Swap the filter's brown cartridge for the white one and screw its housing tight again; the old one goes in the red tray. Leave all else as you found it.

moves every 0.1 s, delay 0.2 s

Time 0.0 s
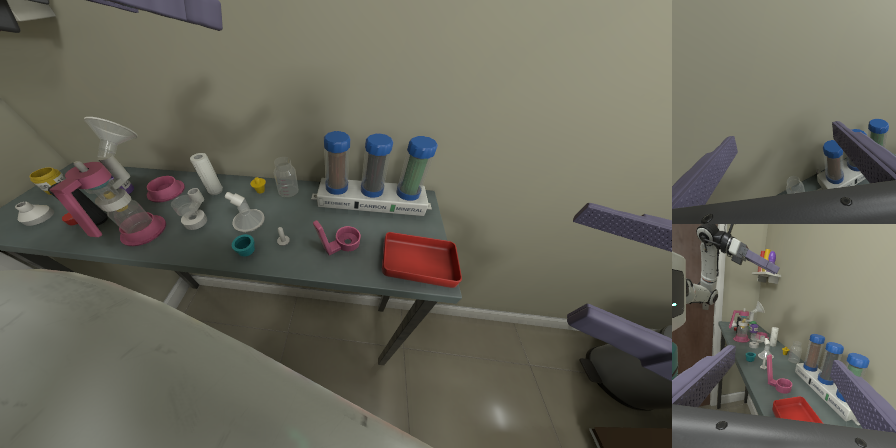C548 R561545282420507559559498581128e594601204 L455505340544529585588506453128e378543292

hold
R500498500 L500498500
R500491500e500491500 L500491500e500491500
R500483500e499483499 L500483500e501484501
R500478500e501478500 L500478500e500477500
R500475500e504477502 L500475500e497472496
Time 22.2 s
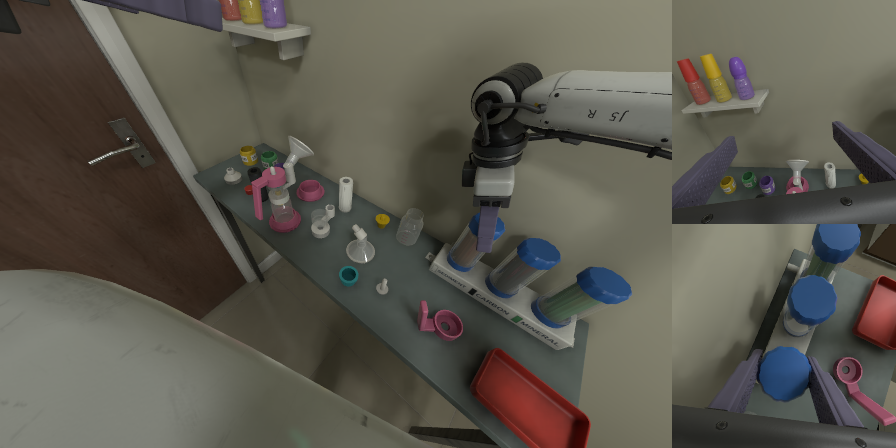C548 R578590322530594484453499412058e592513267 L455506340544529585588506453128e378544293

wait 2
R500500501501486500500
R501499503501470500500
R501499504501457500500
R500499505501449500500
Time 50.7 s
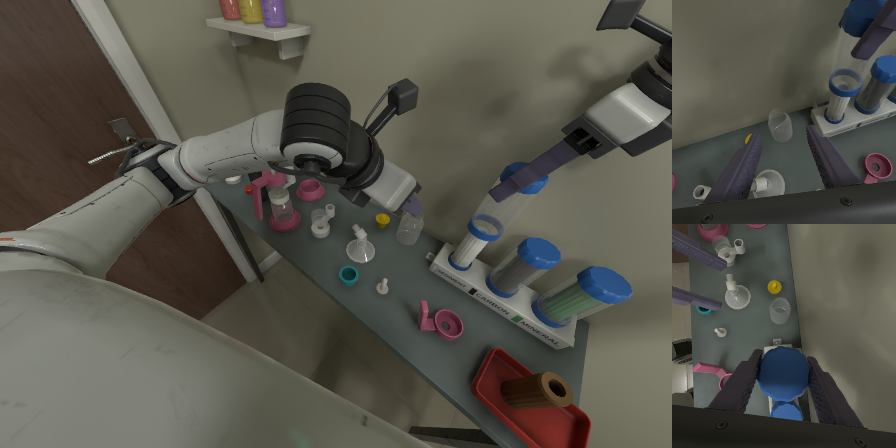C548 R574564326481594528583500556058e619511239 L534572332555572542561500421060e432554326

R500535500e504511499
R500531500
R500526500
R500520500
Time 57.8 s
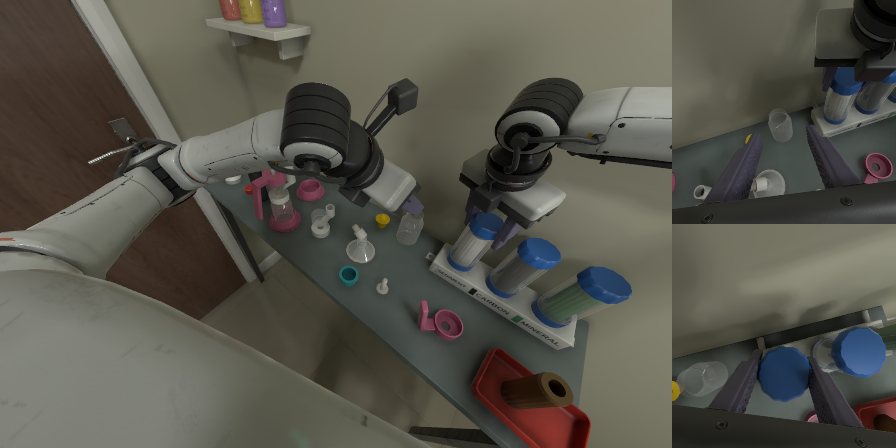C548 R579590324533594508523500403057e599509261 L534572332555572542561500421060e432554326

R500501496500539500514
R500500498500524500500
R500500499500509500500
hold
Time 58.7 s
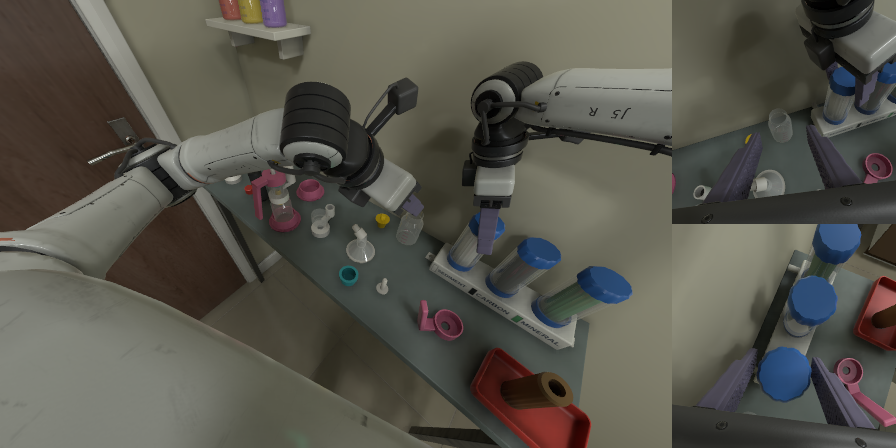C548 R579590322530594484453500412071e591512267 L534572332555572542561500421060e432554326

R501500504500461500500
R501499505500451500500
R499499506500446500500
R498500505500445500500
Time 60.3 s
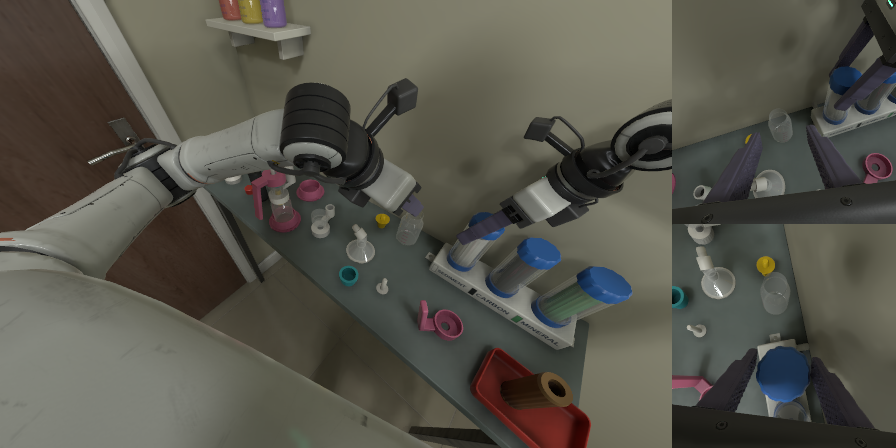C548 R574590326481594529583500555071e621521240 L534572332555572542561500421060e432554326

R500500500500500499460
R500500501500500499490
R500500501500500500490
R500500501500500500490
hold
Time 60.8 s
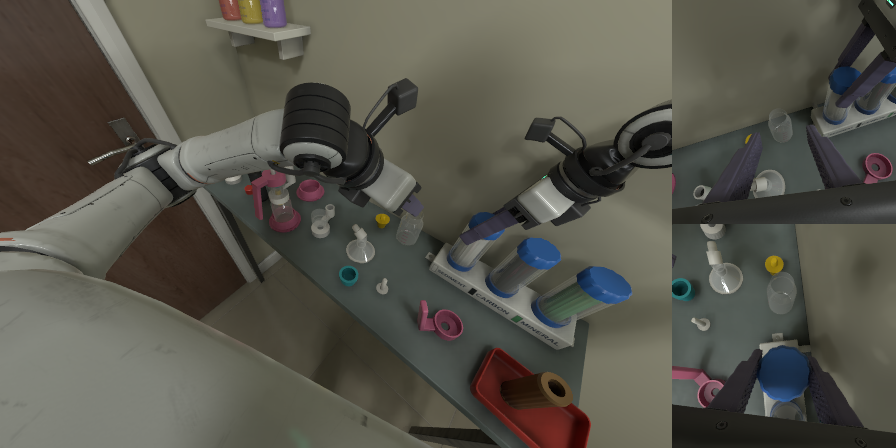C548 R574590326480594528583500556058e621521240 L534572332555572542561500421060e432554326

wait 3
R501500501500514499500
R503501502500530499500e497487500
R504501502500540499500
R505501501500545499500
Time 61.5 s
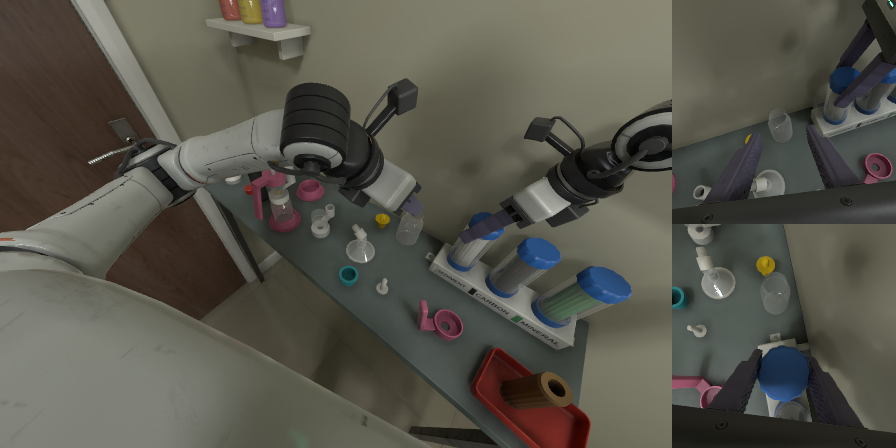C548 R575590326487594532593500537058e620519240 L534572332555572542561500421060e432554326

R505501501499549499500
R506501500499552500500e478482523
R506501499500553500500e475486526
R505501497499555500500e472491528
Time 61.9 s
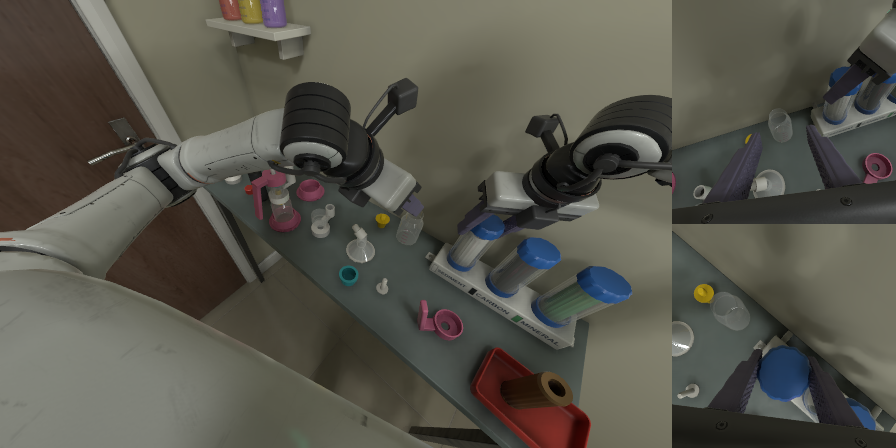C548 R577590327512594532593501464058e614512247 L534572332555572542561500421060e432554327

R505501496499556500500
R504501496500556500500
R503501495500556500500
R502501495500556500500
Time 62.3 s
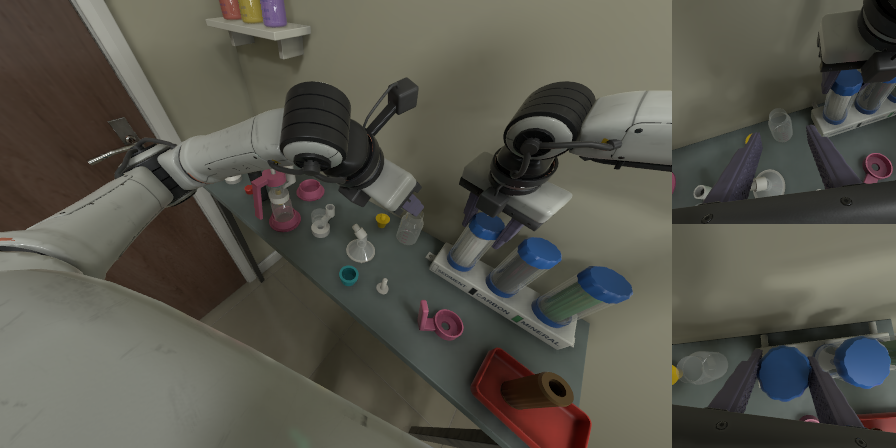C548 R579590325532594512535500406058e602509259 L534572332555572542561500421060e432554326

R501501495499550500500
R500501496499540500513
R500501497500526500500
R501501498499511500500
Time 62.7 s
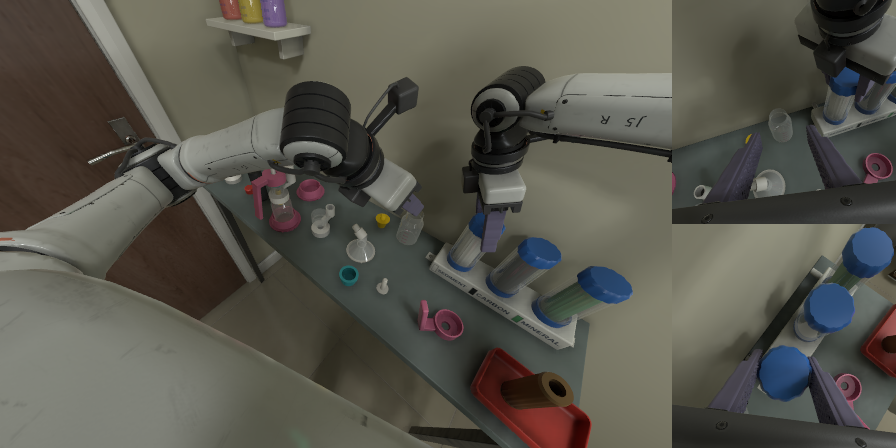C548 R578590323532594488462500407058e593512266 L534572332555572542561500421060e432554326

hold
R499500500500500500500
R500500501500491500500 L500500500
R501500502500477500500
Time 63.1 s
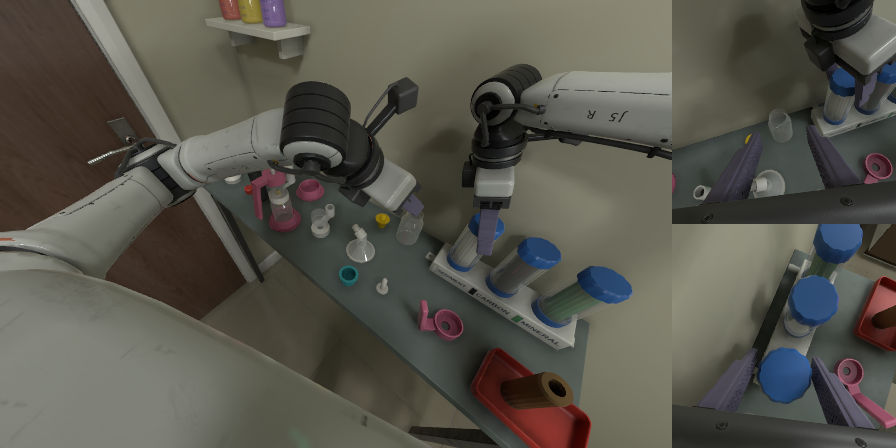C548 R579590322530594484453500412071e592513267 L534572332555572542561500421060e432554326

R501500503500463500500e513489488
R500500505500452500500
R499500506500446500500
R499500505500445501500
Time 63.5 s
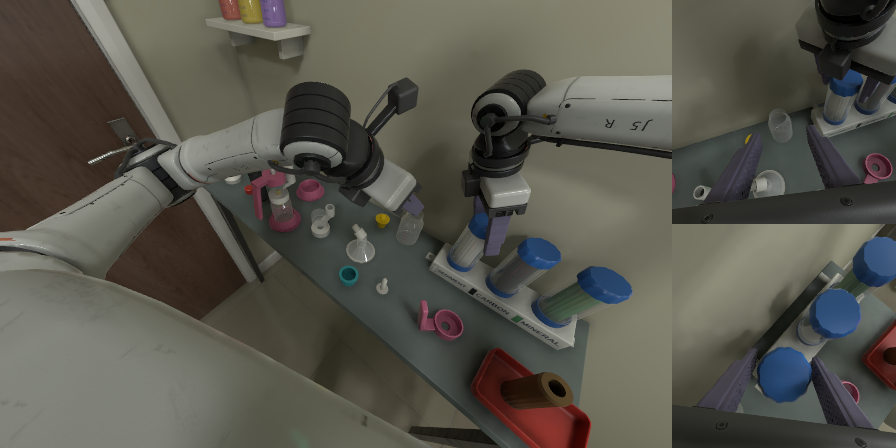C548 R579591324535594502505500400071e597510263 L534572332555572542561500421060e432554326

R498499505500445501500
R496500504500445500500
R495501503500446500500e526507473
R495500502499447500500e523509475
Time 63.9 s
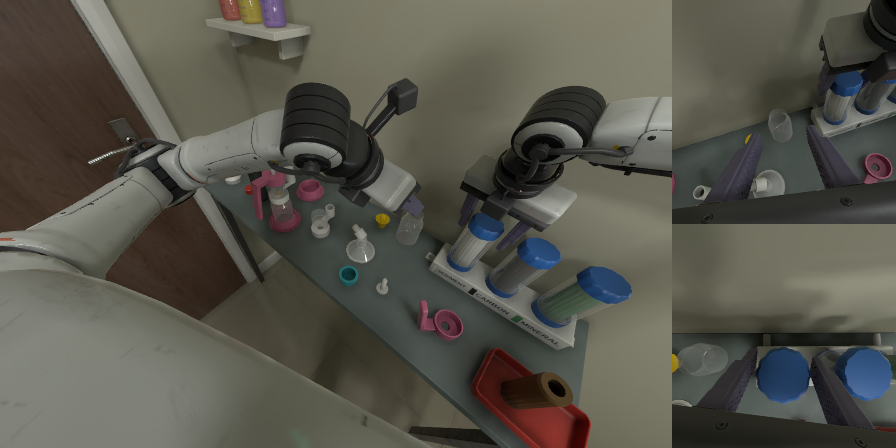C548 R578590326521594527579500438071e610511251 L534572332555572542561500421060e432554326

R495499501500448500500e520512478
R495500500500450500500
R496501499500453500500
R496500499500459500500
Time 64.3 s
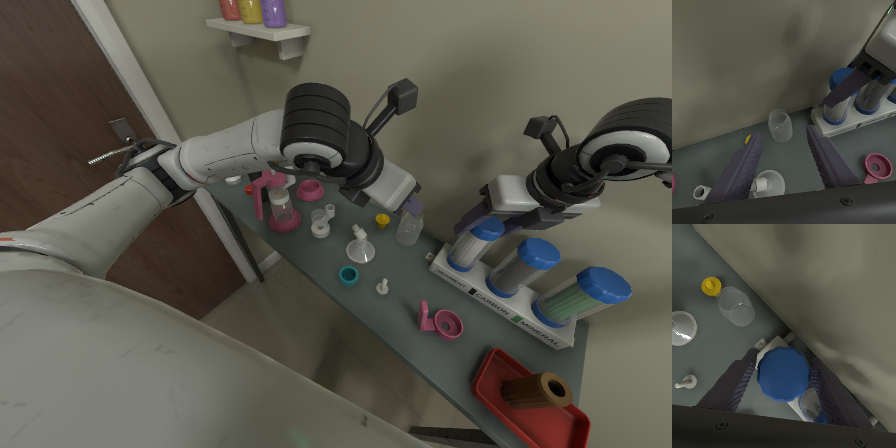C548 R575590327496594534599500513071e619516241 L534572332555572542561500421060e432554326

R497500499500468500460
R498500500500483500460
R500501500500495500460
R500500500
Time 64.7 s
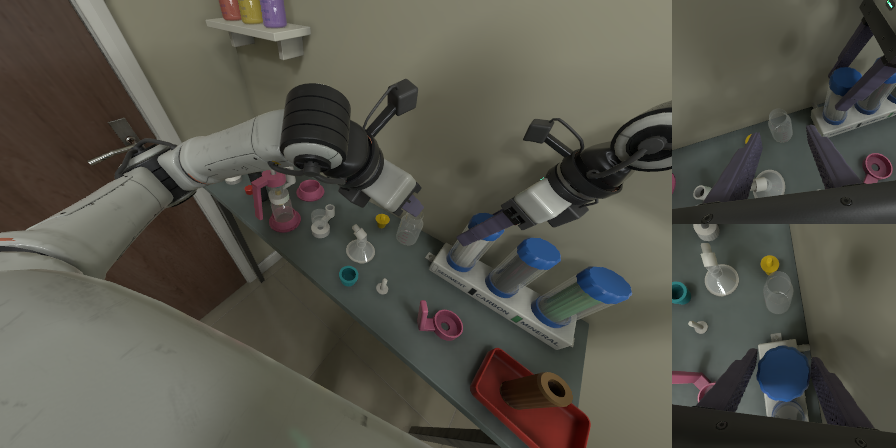C548 R574590326480594528583500556071e621521240 L534572332555572542561500421060e432554326

R501500500500501499490
R501500500500500499490
R501500500500504500490
R502500501500517499500
R504500501500531499500
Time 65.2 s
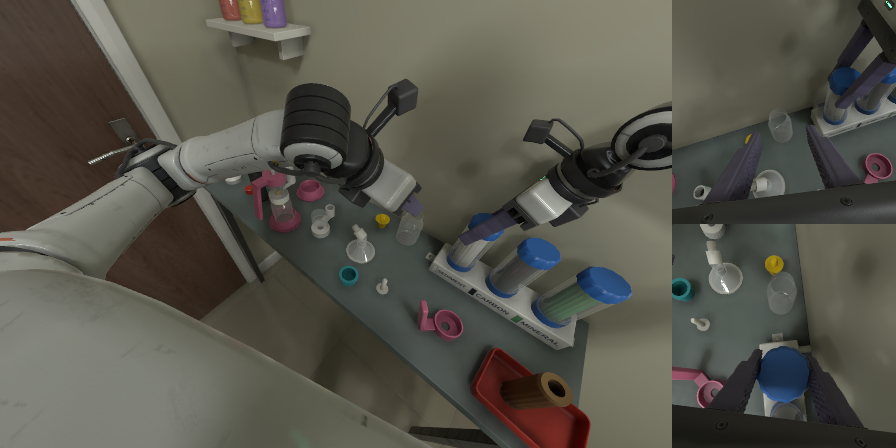C548 R574591326480594528583500556058e621521240 L534572332555572542561500421060e432554326

R505501501500541499500e492483506
R505501500500546499500e487481512
R506501500499549500500e483483518
R506501499499552500500
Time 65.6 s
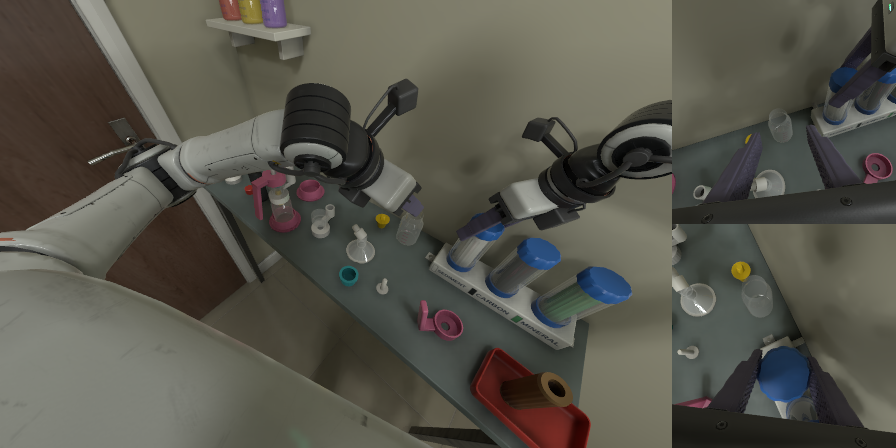C548 R576590327497594534600500508058e618515242 L534572332555572542561500421060e432554326

R505501497500554500500
R505501496499556500500
R504501496499556500500
R503501495500555500500e469498527
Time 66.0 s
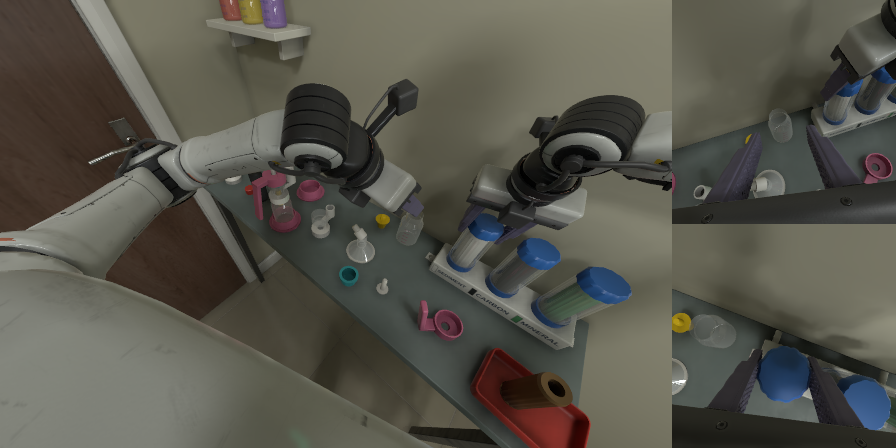C548 R578591326522594526575500434058e608510253 L534572332555572542561500421060e432554326

R502501495500555500500
R501501494500555500500
R500501495500548500500
R499501496500538500500
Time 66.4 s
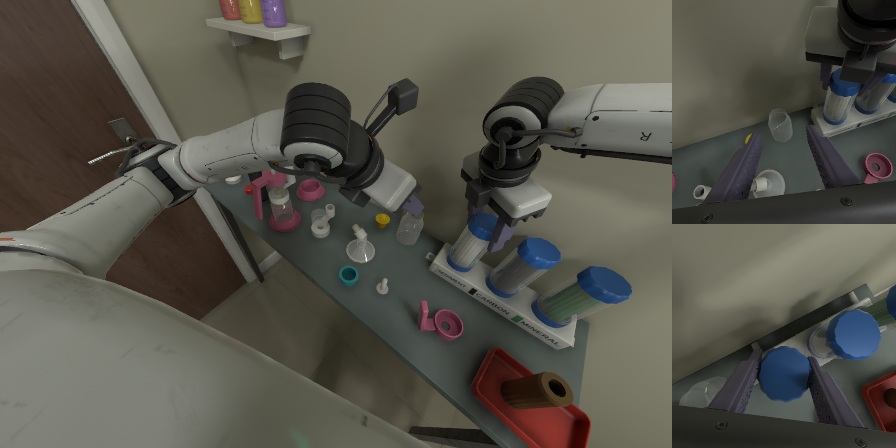C548 R579591324534594500499500400058e596510264 L534572332555572542561500421060e432554326

R500501498499522500500
R500500499499508500500
hold
hold
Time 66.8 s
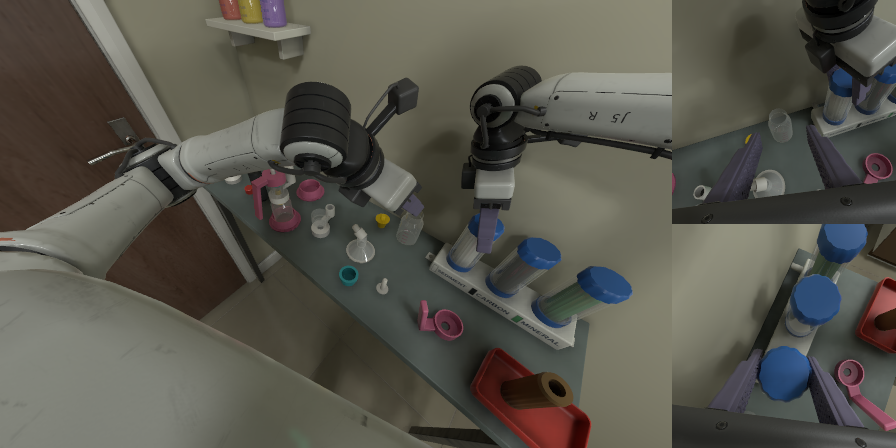C548 R579591322530594485453500412058e592513267 L534572332555572542561500421060e432554326

R500500500499499500513
hold
hold
hold
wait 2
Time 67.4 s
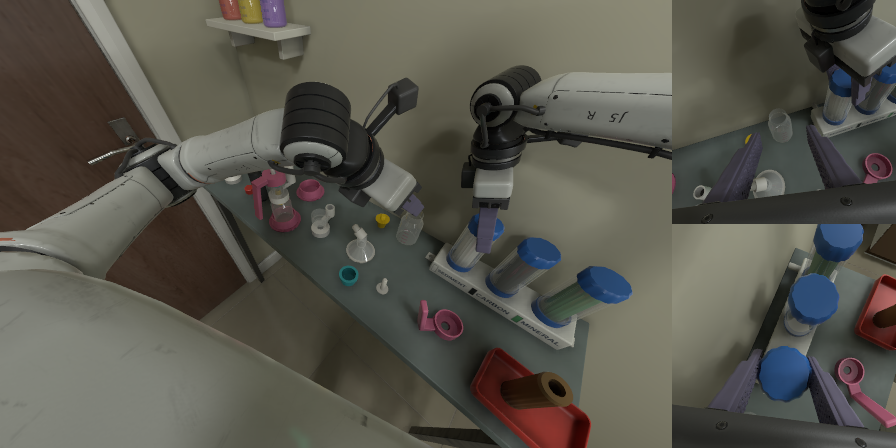C548 R578591322530594484453500412064e592513267 L534572332555572542561500421060e432554326

R500501500500495500500
R501500502500482500500
R502500503500467500500
R501500504500455500500
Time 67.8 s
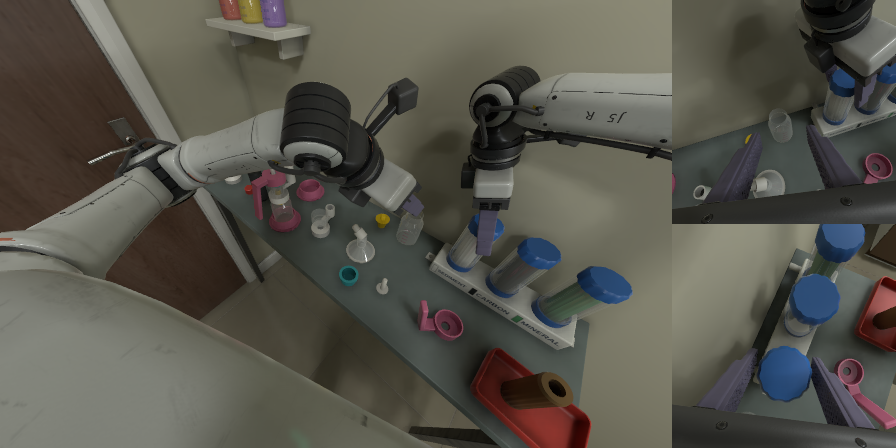C548 R579591323531594486460500408071e593512266 L534572332555572542561500421060e432554326

R500500505500448500500
R499499506500446500500e525492477
R497500505500446500500
R496500504500446500500
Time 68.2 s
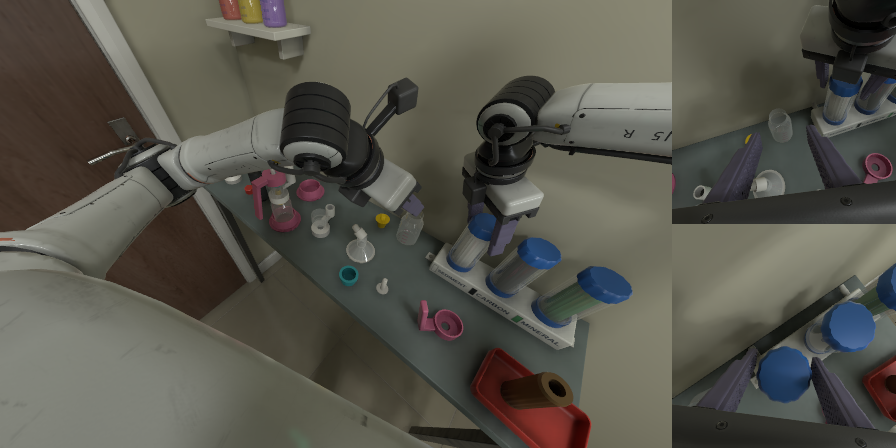C548 R579591325533594510530500404071e602509258 L534572332555572542561500421060e432554326

R496500503500446501500
R496500503499447501500
R495501501499448500500e521511477
R495500501500450500500e517511480
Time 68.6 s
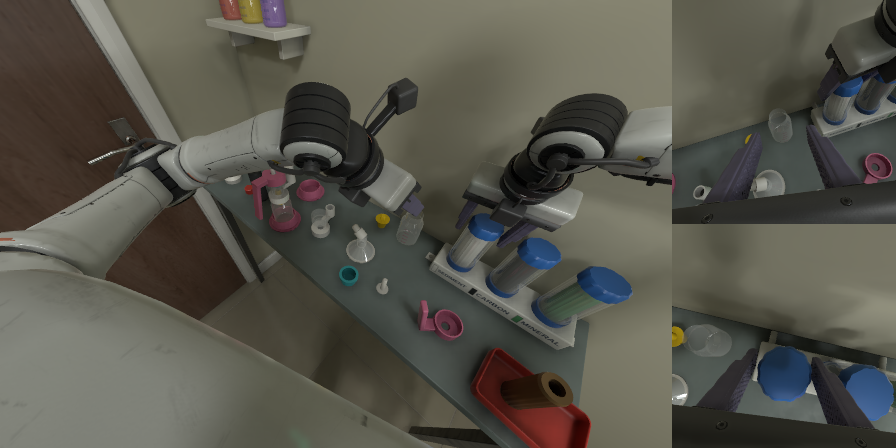C548 R577591326514594531591500458071e614512246 L534572332555572542561500421060e432554326

R495500500500452500500
R496500499500457500500
R497501498500465500460
R498500499500479500460
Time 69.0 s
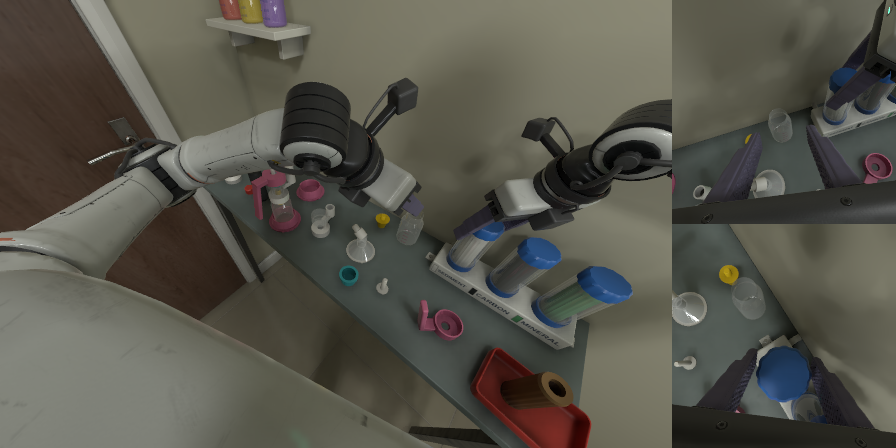C548 R575591327489594532595500531071e620518240 L534572332555572542561500421060e432554326

R499500500501493500460
hold
R501500500500500499460
R501500500500500499490
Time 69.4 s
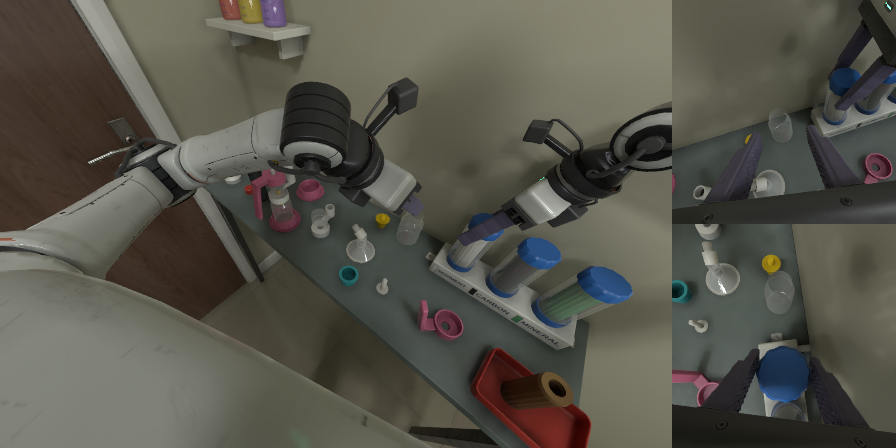C548 R574591326481594529584500554058e621520240 L534572332555572542561500421060e432554326

R501500500500501500490
R502500501500512500490
R503500501500526499500
R504501501500538499500e493484505
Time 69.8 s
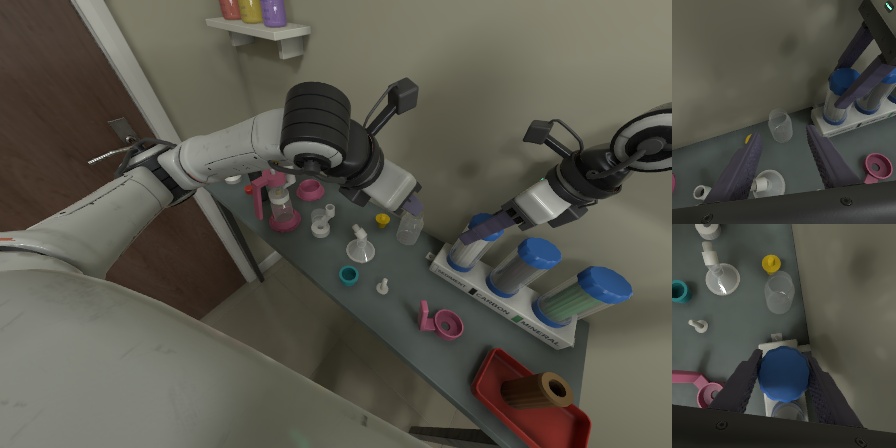C548 R574591326482594529586500551057e621520240 L534572332555572542561500421060e432554326

R505501501500545500500e488481511
R506501500500550500500
R506501499499553500500
R505501498499554500500
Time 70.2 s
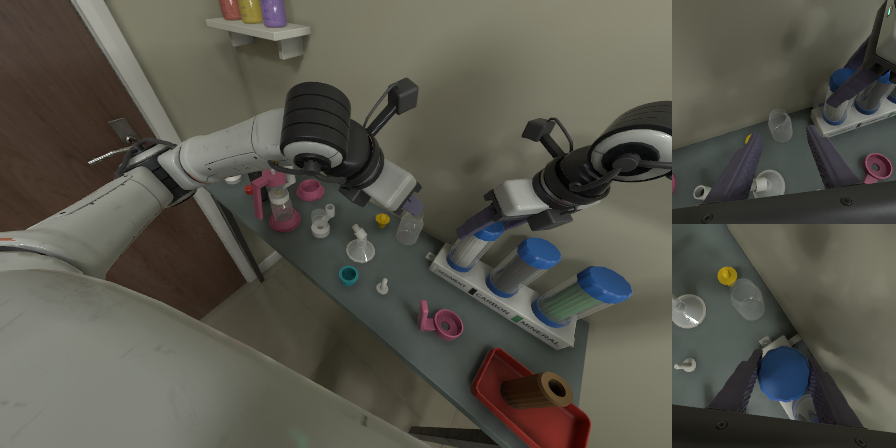C548 R576591327502594534600500493057e616513244 L534572332555572542561500421060e432554326

R505501497500554500500
R504501497500549500500e473493525
R503501497500542500500
R502501497500535500500
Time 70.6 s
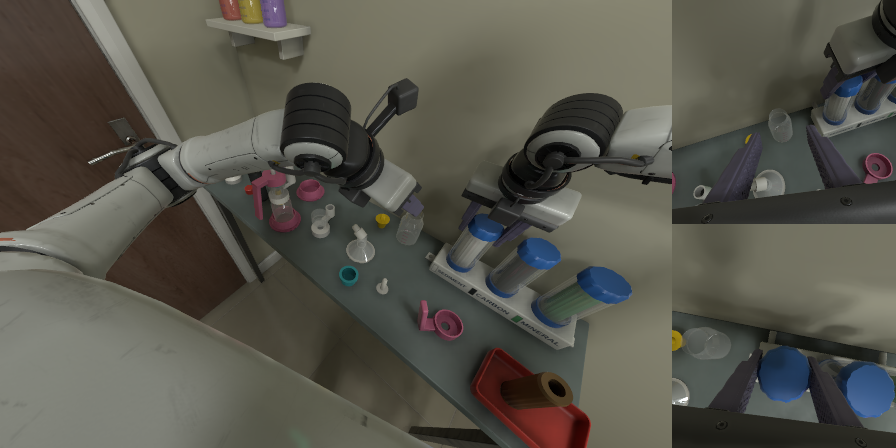C548 R578591326526594522564500423057e605509255 L534572332555572542561500421060e432554326

R502500497500529500500
R501500497500525500500
R501500498500522500500
R501500498500519500500
